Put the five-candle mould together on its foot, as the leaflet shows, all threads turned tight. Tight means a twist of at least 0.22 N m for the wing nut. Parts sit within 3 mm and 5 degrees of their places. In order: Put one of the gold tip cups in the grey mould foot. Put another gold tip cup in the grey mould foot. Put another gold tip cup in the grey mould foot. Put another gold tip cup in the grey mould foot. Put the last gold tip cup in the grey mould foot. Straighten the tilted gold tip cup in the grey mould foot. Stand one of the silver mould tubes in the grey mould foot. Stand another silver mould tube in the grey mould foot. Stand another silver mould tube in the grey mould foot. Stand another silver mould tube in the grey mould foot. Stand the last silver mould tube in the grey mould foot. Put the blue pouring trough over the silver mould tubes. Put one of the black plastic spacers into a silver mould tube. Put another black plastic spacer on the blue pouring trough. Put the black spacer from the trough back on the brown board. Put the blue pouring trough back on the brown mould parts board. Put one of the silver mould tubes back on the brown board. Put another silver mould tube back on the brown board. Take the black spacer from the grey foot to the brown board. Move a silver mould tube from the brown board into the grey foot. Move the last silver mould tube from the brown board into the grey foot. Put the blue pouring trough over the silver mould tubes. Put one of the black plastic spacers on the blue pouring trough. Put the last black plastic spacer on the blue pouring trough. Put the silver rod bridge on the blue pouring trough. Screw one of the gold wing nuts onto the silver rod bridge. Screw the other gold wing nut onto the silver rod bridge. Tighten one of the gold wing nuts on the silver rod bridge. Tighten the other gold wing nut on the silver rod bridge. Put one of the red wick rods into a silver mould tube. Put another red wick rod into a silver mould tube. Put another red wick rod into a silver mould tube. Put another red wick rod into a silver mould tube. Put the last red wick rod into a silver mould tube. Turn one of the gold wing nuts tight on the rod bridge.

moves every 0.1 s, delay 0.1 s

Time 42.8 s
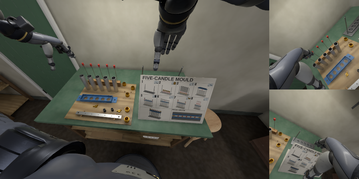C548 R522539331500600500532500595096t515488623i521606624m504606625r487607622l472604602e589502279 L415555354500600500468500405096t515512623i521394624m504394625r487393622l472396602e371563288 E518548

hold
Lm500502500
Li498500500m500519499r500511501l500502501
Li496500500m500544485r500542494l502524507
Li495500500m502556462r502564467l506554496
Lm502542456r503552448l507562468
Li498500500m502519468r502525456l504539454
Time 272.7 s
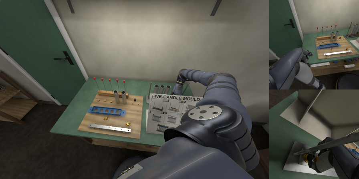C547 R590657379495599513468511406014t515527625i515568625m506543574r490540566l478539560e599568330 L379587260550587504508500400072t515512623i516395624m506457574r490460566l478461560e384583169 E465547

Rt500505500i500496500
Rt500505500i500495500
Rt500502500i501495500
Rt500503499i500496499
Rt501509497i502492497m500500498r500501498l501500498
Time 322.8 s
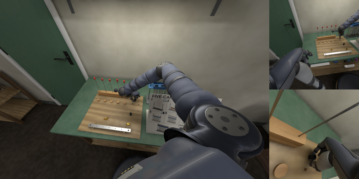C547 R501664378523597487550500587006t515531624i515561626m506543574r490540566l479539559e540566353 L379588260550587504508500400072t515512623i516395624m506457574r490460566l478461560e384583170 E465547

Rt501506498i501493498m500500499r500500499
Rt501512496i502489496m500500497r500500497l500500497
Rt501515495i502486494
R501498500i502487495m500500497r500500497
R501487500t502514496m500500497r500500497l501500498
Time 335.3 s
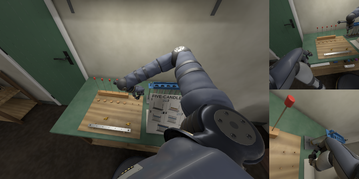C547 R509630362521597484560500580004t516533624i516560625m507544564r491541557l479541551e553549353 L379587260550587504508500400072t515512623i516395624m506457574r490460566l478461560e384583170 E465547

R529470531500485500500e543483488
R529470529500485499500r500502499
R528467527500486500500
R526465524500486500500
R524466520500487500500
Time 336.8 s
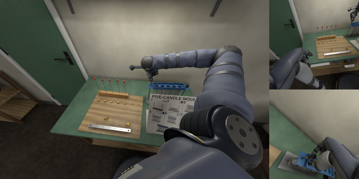C547 R532608383526596493523501597004t516533624i516560625m507545563r490543556l478541551e590543339 L379588260550587504508500400072t515512623i516395624m506457574r490460566l478461560e384583169 E465547

R500504499
R500504499
R500505500
R500506500
R500504500
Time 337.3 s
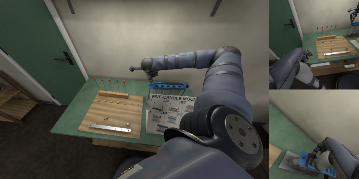C547 R532611383526596493523501597004t516533624i516560625m507545563r490543556l478541551e590543339 L379588260550587504508500400072t515512623i516395624m506457574r490460566l478461560e384583169 E465547

hold
R500500500
hold
R500501500
R500507500
R500514500
R500518500
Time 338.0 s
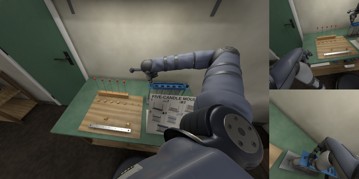C547 R532614383526596493523501597004t516533624i516560625m507545563r490543556l478541551e589544340 L379588260550587504508500400072t515512623i516395624m506457574r490460566l478461560e384583169 E465547

R500517500
R500513500
R500508499
hold
R500501500
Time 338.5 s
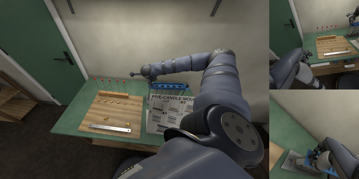C547 R532621383526596493523501597004t516533624i516560625m507545563r490543556l478541551e588546341 L379588260550587504508500400072t515512623i516395624m506457574r490460566l478461560e384583169 E465547

hold
hold
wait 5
Rt500506498i501493498
Rt500501500i500499500
Rt500498500i500501500
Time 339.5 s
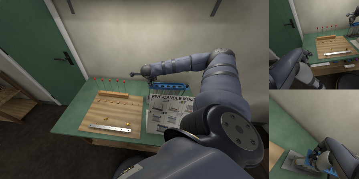C547 R532621383526596493523501597005t516533624i516561625m507545563r490543556l478541551e588546341 L379588260550587504508500400072t515512623i516395624m506457574r490460566l478461560e384583169 E465547

Rt500497500i500503500
R501501500t500497500i500504500
Rt500494500i500506500m500500502r500499502l500499502
Rm500497504r500497503l501497503
Ri500504500m500500505r500498506l500498505
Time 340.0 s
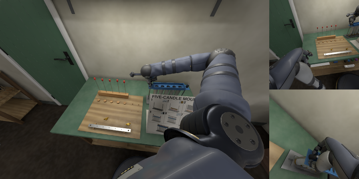C547 R532621383526596493523501597013t515527624i515566625m507545564r490542557l478541552e588546341 L379588260550587504508500400072t515512623i516395624m506457574r490460566l478461560e384583169 E465547

Rm500500506r500499504l500499503
Rm500500506r500500503l500500502
R500495500m500499506r500500502l501500502
R500488500r500500502
R495485498r500500502
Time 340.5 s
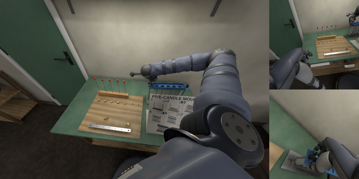C547 R532619383526596493523501597016t515525624i516569625m507543573r490540562l479539557e588546340 L379588260550587504508500400072t515512623i516395624m506457574r490460566l478461560e385583169 E465547

R487488493r500500502l500500502
R477495487r500500502
R466503480500499501500r500500502
R459510474500499502500l500500501
R457514470500499503500e462501517
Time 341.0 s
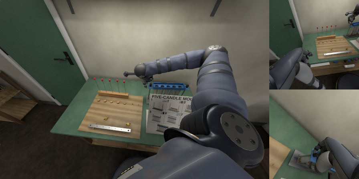C547 R521617376525597494523501597016t515525624i516569625m507543574r490540565l479539559e582544344 L379588260550587504508500400072t515512623i516395624m506457574r490460566l478461560e384583169 E465547

R459516469500499504500e460502515
R461517468500499504500e459507513
R462519468500499504500e461509512
R462520467500498505500e459512509
R463520467500498505500e457514506
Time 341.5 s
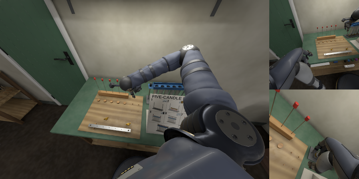C547 R499626360518598495521501598016t515525624i516569625m507543574r490540566l478539560e561547352 L379588260550587504508500400072t515512623i516395624m506457574r490460566l478461560e384584169 E465547

R464520466500499504500e457516504 Le499503500
R465519465500499504500e456517501
R466520464500499505500e456518498
R467521463500498505500
R468522463500498504500
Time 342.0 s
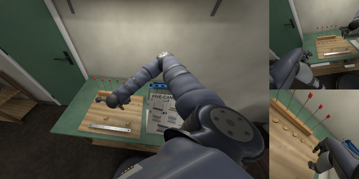C547 R479636341510599496518502598016t515525624i516569625m507543574r490540566l478539560e537555354 L379588260550587504508500400072t515512623i516395624m506457574r490460566l478461560e384583169 E465547

R467521464500499504500
R467522464500499505500e460523486
R468524465500498505500
R469526468500498504500
R474526474500499504500
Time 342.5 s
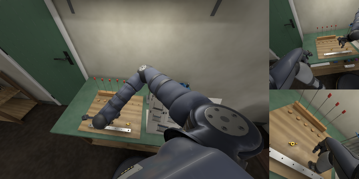C547 R462649322503600497515503599016t515525624i516569625m507543574r490540566l478539560e515568347 L379588260550587504508500400072t515512623i516395624m506457574r490460566l478461560e384583170 E465547

R481525483
R490525492500499502500e489515489
R496526497e496515492
R499520500e502515495
R501510500
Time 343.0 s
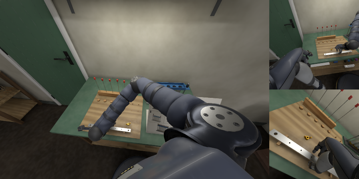C547 R454662316500600497514503599016t515525624i516569625m507543574r490540566l478539560e506579340 L379588260550587504508500400072t515512623i516395624m506457574r490460566l478461560e384583169 E465547

hold
hold
hold
R500499500t500503500i500496500
hold
Rt500503500i500495500
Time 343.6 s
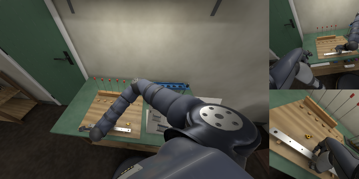C547 R454663316500600497513503599014t516526624i516568625m507543574r490540566l478539560e506581339 L379588260550587504508500400072t515512623i516395624m506457574r490460566l478461560e384583169 E465547

Rt500503500i500495500
Ri500495500
Rt499503501i499500500
Rt500503500i501495499
Rt501513496i502485495m500500498r500500498l501501498
Rt502523491i504475490m500500497r500500497
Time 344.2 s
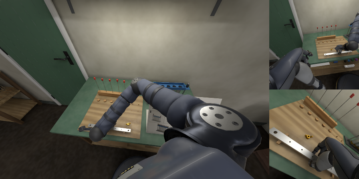C547 R454663316500600497513503599009t515529625i516563626m507543574r490540566l478539560e506581339 L379588260550587504508500400072t515512623i516395624m506457574r490460566l478461560e384583170 E465547

R500497501t503526489i505473488m500500497l501500497
R501486501t503527489i505473488m500500497r500500497l500500497
R501473501m500500497r500500497
R504460503t502526490m500500497l500500498
R506452506m500500497r500500497l501501498e509472514
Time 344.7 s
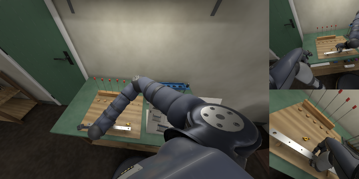C547 R455656316499600497513503599006t515531624i516562625m507543569r490540561l479540555e507579341 L379588260550587504508500400072t515512623i516395624m506457574r490460566l478461560e384583169 E465547

R510449510499499500500e514467516
R514450513t504526490m500500497r500501497l500501498e519467516
R518451516e525467516
R520453518500499500500e526459514
R523455521t505526490m500501498r499501498l500501498e531455513
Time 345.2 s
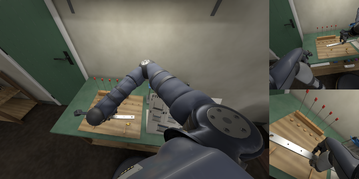C547 R462629323499600496512504599006t514531624i517562625m507543565r491541558l479541553e516562349 L379588260550587504508500400072t515512623i516395624m506457574r490460566l478461560e384583169 E465547

R526457522e539461511
R528460523e546470509
R531463525500499499500e550475505
R533466527e553480501
R535468528e557482497
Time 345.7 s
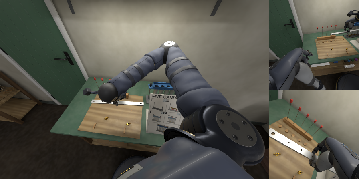C547 R477608335499600496511504599007t515531624i517562625m507544563r490542556l478542551e538544354 L379588260550587504508500400072t515512623i516395624m506457574r490460566l478461560e384583169 E465547

R537472528500499500500
R540475528
R542479528
R544483528
R545487527500499499500
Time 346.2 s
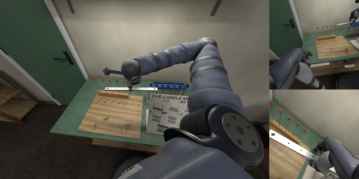C547 R498595350499600495510505599007t515531624i517562625m507544563r490542556l478542551e570539348 L379588260550587504508500400072t515512623i516395624m506457574r490460566l478461560e384583169 E465547

R546491527
R547494526500499500500t505526490m500501499r500501500
R548497525
R549499523
R550502522
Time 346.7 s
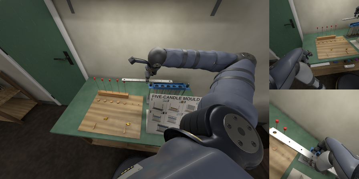C547 R523591364499600495508505600007t517531624i517562625m507545563r490542556l478542551e599546332 L379588260550587504508500400072t515512623i516395624m506457574r490460566l478461560e384583169 E465547

R550504521500499499500
R550506520
R550507519e522516463
R550509519500500500500
R547512518500499500500
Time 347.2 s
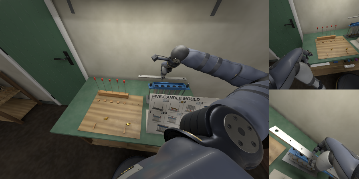C547 R550594374500600494507506600007t518531624i517562625m507545562r490543556l478542551e615555311 L379588260550587504508500400072t515512623i516395624m506457574r490460566l478461560e384583169 E465547

R543515515
R533518511
R522521508
R511524504500500500500e503504492
R504523501
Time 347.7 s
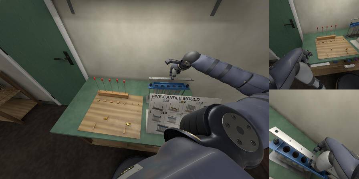C547 R568604381500600494506506600007t518531624i517562625m507545562r490543556l478542551e620558299 L379588260550587504508500400072t515512623i516395624m506457574r490460566l478461560e384583169 E465547

R501514501
Rt501526490i504473489
hold
hold
hold
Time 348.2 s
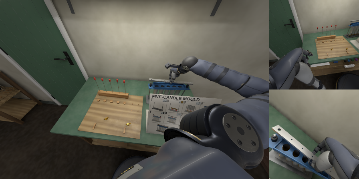C547 R568610381500600494506506600007t518531624i515562625m507545562r490543556l478542551e620559298 L379588260550587504508500400072t515512623i516395624m506457574r490460566l478461560e384583169 E465547

R500500499502494500500
R500500498504489500500
R500499498504492501500
hold
hold
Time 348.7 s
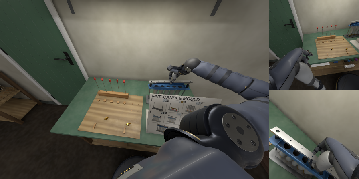C547 R568610381500600498496502600007t517531624i515562626m507545562r490543556l478542551e621560295 L379588260550587504508500400072t515512623i516395624m506457574r490460566l478461560e384583170 E465547

hold
hold
hold
Rt500526490i505473488
hold
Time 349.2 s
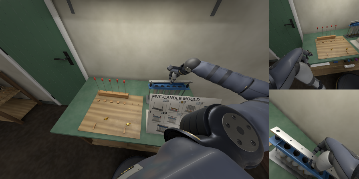C547 R568610381499600498496502600007t517531624i515562626m507545562r490543556l478542551e622560295 L379588260550587504508500400072t515512623i516395624m506457574r490460566l478461560e384583169 E465547

hold
R500498500
R500497500
R500499500499501501500
R500501500499503502500t505526490
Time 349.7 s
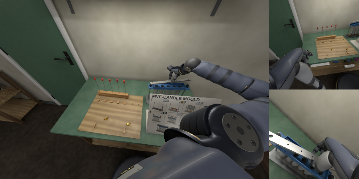C547 R568609381499600498496502600007t513531624i517562626m507545562r490543556l478542551e622560295 L379588260550587504508500400072t515512623i516395624m506457574r490460566l478461560e384583169 E465547

hold
R500500500500501501500
hold
hold
Rt506526490
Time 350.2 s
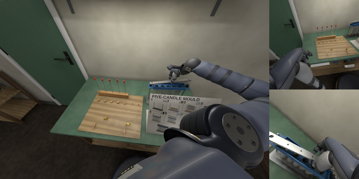C547 R568610381497600497499503600007t514531624i517562626m507545562r490543556l478542551e622560295 L379588260550587504508500400072t515512623i516395624m506457574r490460566l478461560e384583169 E465547

hold
hold
R500500499500505500500
R500500499500509500500
R499500500500511500500
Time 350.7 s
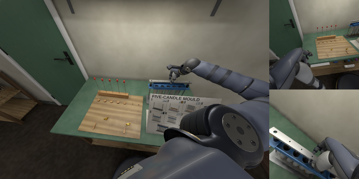C547 R568610381497600497503503600007t517531624i517562626m507545562r490543556l478542551e621560295 L379588260550587504508500400072t515512623i516395624m506457574r490460566l478461560e384583169 E465547

R499500500500510500500
R499499500500507500500
hold
hold
hold
hold
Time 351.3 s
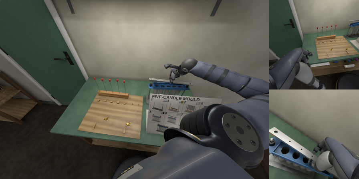C547 R568610381497600498516503599007t517531624i517562626m507545562r490543556l478542551e621559297 L379588260550587504508500400072t515512623i516395624m506457574r490460566l478461560e384583169 E465547

R501500499500493500500
R501499499500487500500e502505492
R502499500500491500500
hold
hold
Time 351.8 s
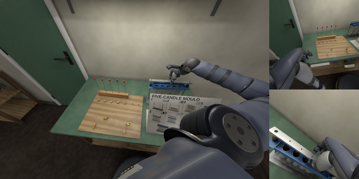C547 R569609381497600497504503600007t518531624i516562626m507545562r490543556l478542551e621560295 L379588260550587504508500400072t515512623i516395624m506457574r490460566l478461560e384583170 E465547

Rt501526490
hold
hold
hold
hold
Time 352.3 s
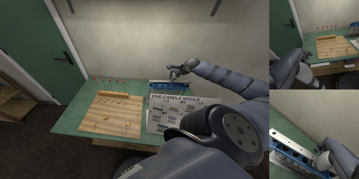C547 R569610381497600497504503600007t516531624i517562626m507545562r490543556l478542551e621560295 L379588260550587504508500400072t515512623i516395624m506457574r490460566l478461560e384583169 E465547

hold
hold
hold
hold
hold
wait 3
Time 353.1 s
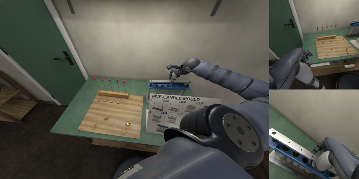C547 R569610381497600497504503600007t516531624i517562626m507545562r490543556l478542551e621560295 L379588260550587504508500400072t515512623i516395624m506457574r490460566l478461560e384583169 E465547

hold
hold
hold
Rt504526490
hold
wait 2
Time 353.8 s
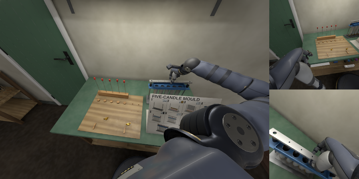C547 R569610381497600497504503600007t517531624i517562626m507545562r490543556l478542551e621560295 L379588260550587504508500400072t515512623i516395624m506457574r490460566l478461560e384583169 E465547

R499499500500501500500
hold
R499500500500502499500
R499500499500502499500
hold
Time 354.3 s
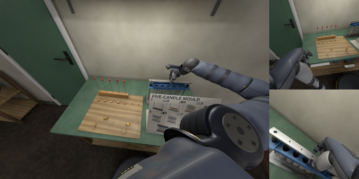C547 R568610381498600497506503600007t517531624i517562626m507545562r490543556l478542551e621560296 L379588260550587504508500400072t515512623i516395624m506457574r490460566l478461560e384583169 E465547

R500499500500501500500
hold
R500499500500501500500
hold
hold
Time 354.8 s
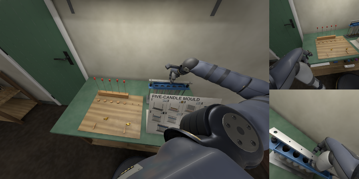C547 R568610381498600497508503600007t517531624i517562626m507545562r490543556l478542551e621559296 L379588260550587504508500400072t515512623i516395624m506457574r490460566l478461560e384583169 E465547

hold
hold
hold
hold
hold
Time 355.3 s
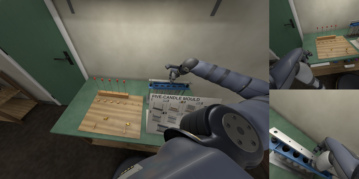C547 R568610381498600497508503600007t517531624i517562626m507545562r490543556l478542551e621559296 L379588260550587504508500400072t515512623i516395624m506457574r490460566l478461560e384583169 E465547

hold
hold
hold
hold
hold
hold
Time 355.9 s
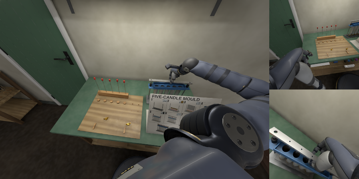C547 R568610381498600497508503600007t517531624i517562626m507545562r490543556l478542551e621559296 L379588260550587504508500400072t515512623i516395624m506457574r490460566l478461560e384583169 E465547

hold
hold
hold
R500500500500499500500
hold
R501499500500499500500
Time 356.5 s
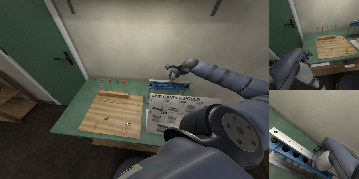C547 R568610381498600497507503600007t517531624i517562626m507545562r490543556l478542551e621559296 L379588260550587504508500400072t515512623i516395624m506457574r490460566l478461560e384583169 E465547

R501499499500498500500
hold
R500499500500499500500
R500499500500499500500
R500499500500498500500
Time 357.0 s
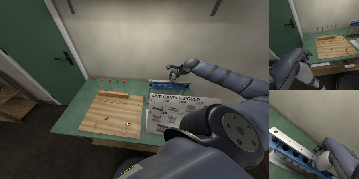C547 R568610381498600497505503600007t517531624i517562626m507545562r490543556l478542551e621560296 L379588260550587504508500400072t515512623i516395624m506457574r490460566l478461560e384583169 E465547

hold
hold
hold
R500500500
R500501500500501500500
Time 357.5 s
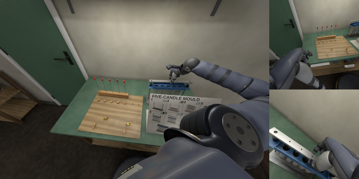C547 R568610381498600497503503600007t517531624i517562626m507545562r490543556l478542551e621560296 L379588260550587504508500400072t515512623i516395624m506457574r490460566l478461560e384583169 E465547

R500502500
R500502500t502526490
R500502500
R500503500
R500504499
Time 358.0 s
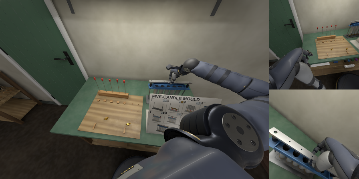C547 R569611381498600497504503600007t517531624i517562626m507545562r490543556l478542551e621559296 L379588260550587504508500400072t515512623i516395624m506457574r490460566l478461560e384583169 E465547

R500504499
R500504500
R500504500
R500503500
hold
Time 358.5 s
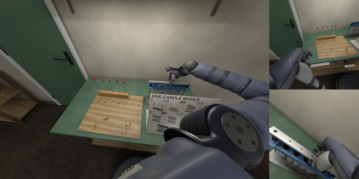C547 R568613381498600497504503600007t517531624i517562626m507545562r490543556l478542551e621559296 L379588260550587504508500400072t515512623i516395624m506457574r490460566l478461560e384583169 E465547

hold
hold
R499501500500500497500
R499503500500500495500
R499505500
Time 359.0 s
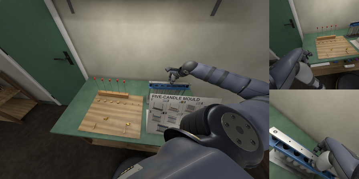C547 R568614381499600497504503600007t517531624i517562626m507545562r490543556l478542551e621559297 L379588260550587504508500400072t515512623i516395624m506457574r490460566l478461560e384583169 E465547

R500505500
hold
hold
R500501500t501520493i502479492
Rt500507498i500493498
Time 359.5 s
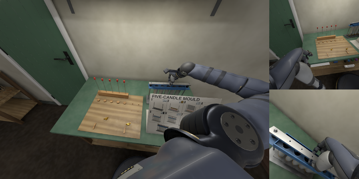C547 R569616381502600497504503600007t517531624i517562626m507545562r490543556l478542551e621558298 L379588260550587504508500400072t515512623i516395624m506457574r490460566l478461560e384583170 E465547

Rt500499500i501501500
Rt501498500i501502500
Rt501497500i501503500
R500500500i500503500
Rt500498500
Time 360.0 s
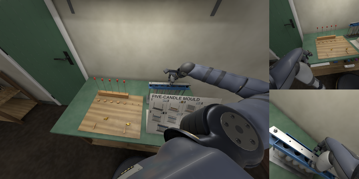C547 R569616381502600497504503600012t517528624i516564626m507545562r490543556l478542551e621558298 L379588260550587504508500400072t515512623i516395624m506457574r490460566l478461560e384583170 E465547

Rt499500500m500499504r500498502l500499501
R500498499i499501500m500499506r500498506l501498505
R500490499t499500500r500500505l500499504
R498482499t499500500m499500506r500500504l500499503
R492479498m499501504r500500502l500500502
